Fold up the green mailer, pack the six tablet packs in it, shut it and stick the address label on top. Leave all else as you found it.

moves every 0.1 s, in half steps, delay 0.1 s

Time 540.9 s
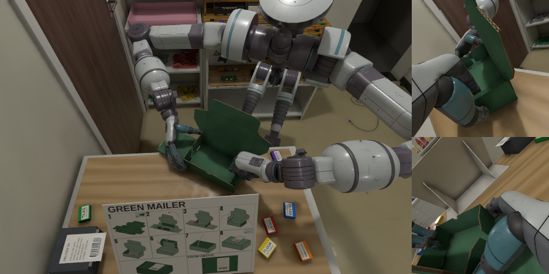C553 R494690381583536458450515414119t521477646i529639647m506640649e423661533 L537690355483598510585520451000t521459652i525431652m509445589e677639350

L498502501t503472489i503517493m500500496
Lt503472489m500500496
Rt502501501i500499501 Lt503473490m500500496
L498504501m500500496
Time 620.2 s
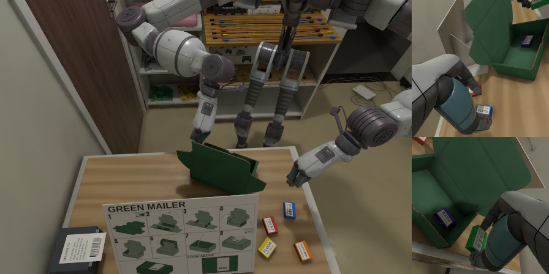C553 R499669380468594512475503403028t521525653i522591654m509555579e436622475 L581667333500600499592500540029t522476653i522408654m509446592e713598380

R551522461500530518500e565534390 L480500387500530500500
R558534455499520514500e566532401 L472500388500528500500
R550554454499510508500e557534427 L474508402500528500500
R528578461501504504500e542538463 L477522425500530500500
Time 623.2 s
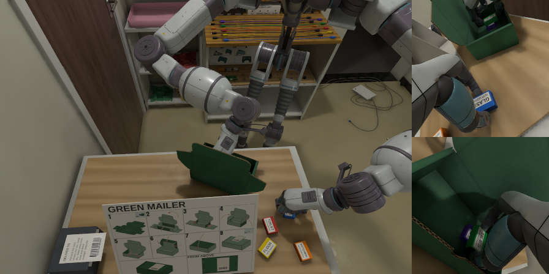C553 R510691367461590517459500409028t521524653i522591654m509555579e453635456 L576696323500600500599500489020t522470653i523414654m509446592e696613372

Rt500499500i500501500 Lt501485497i502515497
Lt501486497i502514497m500500496
Ri500501500 Lt501485497i502514497m500500496
Rt500499500 Lm500500496
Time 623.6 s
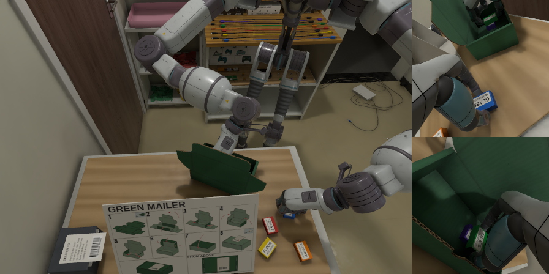C553 R510691367461590517459500409031t521523653i522593654m509555579e453635456 L576696323500600500599500489016t522468653i523417654m509446587e696613372

Rt500497500i500503500 Lm500500496
Ri500503500 Li502514496m500500496
Rt500497500
Rt500497500 Lm500500497
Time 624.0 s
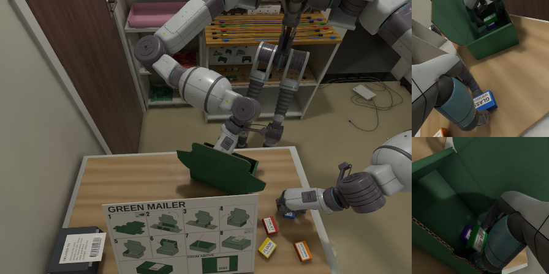C553 R509691367461590517459500409034t521521653i522596655m509555579e453635456 L576696323500600500599500489016t522467653i523417654m509445582e696613372

R501492502i500499500 L500492500
R502456506t501498500 L500454500500494500500m500499498e512472498
R501420514499500498500 L497412497500486500500e520454499
R493408526501494494500m500500501 L488390479500476500500e511448494
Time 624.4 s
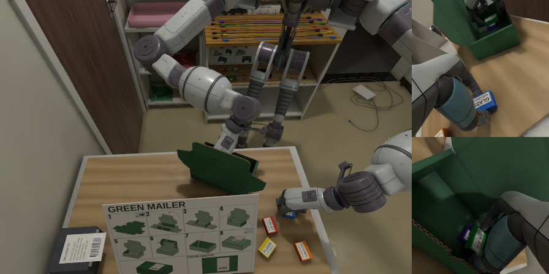C553 R510684368461591517459500409037t521518653i522595655m509555579e451632456 L576687323500600499600500493016t522467653i523417654m509445579e698609372

R482426538501486489500t500501500i500501500m500499506 L475402463500468500500e495458488
R463452541502476483500m500498509 L457430442500462500500e472472479
R452474539502472480500m500499509 L447460445500462500500e462482476
R445484540502468477500i500501500m500500507 L466484502500462500500
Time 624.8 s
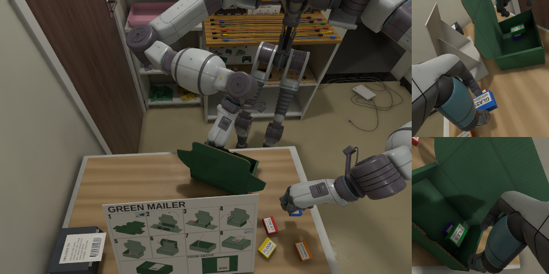C553 R506673375467593513471503404035t521519653i522596655m509554587e440625469 L571673315500600500599500514017t522467653i523417654m509444579e694602368

R446486542501468476500 L496496571499462498500
R449484545500468474500m500501503 L517500615497462500500
R453482547500468474500e454450623 L518496623497462503500
R448486543501468476500 L499502618498462501500
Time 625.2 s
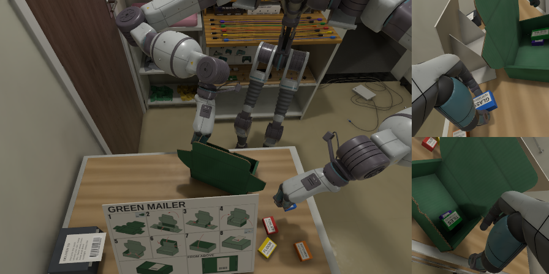C553 R496670383479597508493506400036t521519653i522597655m509554592e430617493 L569671328500600499592500539017t521467653i523417654m509444579e703601373

R444488539501468476500 L470506605500462500500
R442490537501468473500 L432508584502462499500e447528474
R442488537501468473500 L407508566502460499500e406536455
R444486539501468473500 L394506556500460497500e381542447
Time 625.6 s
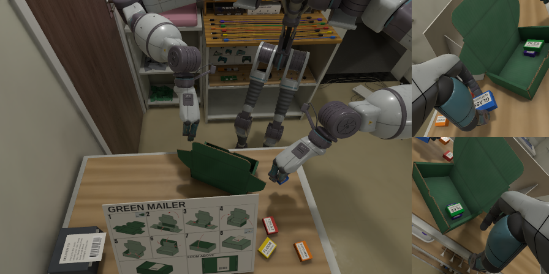C553 R487667391493600505517506402036t521519653i522597655m509555593e425607514 L562672348499600500578501562017t521467653i523417654m509444579e696606370

R445488537500468474500 L391510553499462498500e364548451
R445488537500470474500 L389508550499462498500e355548456
R448488535501472476500 L390510549499462498500e347548465
R465492524502482483500 L393522544499462498500t502485496i502514497e347550478
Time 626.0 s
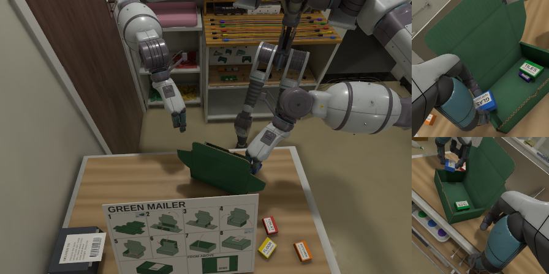C553 R477665399507600505538502408036t521519653i522597655m509555593e424601527 L541674359499600500559500581017t521467653i523417654m509444579e669616361

R484496508501492492500 L401538535499464498500e356550492
L431570510499476498500e400552505
L464594488499488498500e451550512
L489592480e485540513
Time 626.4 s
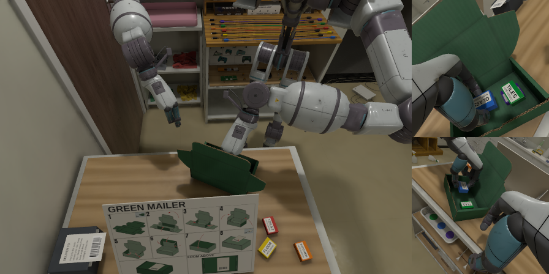C553 R474664401513599506544500410036t521519653i522597655m509555593e425601528 L524683363500600500541500591016t522467653i523416654m509444579e649626361

L495568488
L498536494
hold
L500502500500500500500
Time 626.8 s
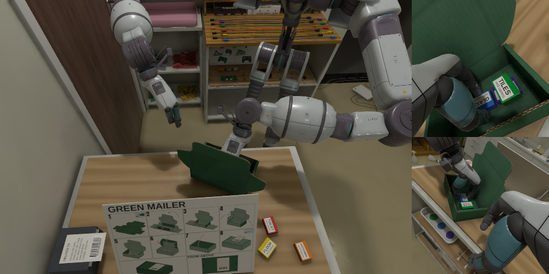C553 R474664401512599506544500410036t521519653i522597655m509555593e425601528 L523695361500600499541500591016t522467653i523416654m509444579e648630363

R500502500
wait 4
R499500498
hold
hold
hold
